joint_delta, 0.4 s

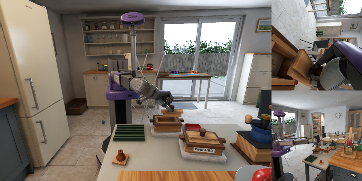R joints -12 95 223 58 -98 -143, 698 323 148, 32 62 -72, -85 52 7, 0, tips 15 32 122, 16 63 122, 7 32 70, -8 29 64, -17 31 56. Torso joints 579. Base. Camera 1366 69 458, -96 8 -28, 9 100 -2

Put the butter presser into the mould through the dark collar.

R520489512497427439500t501512496i501491498m500500500r500500500l501500501 B500500500
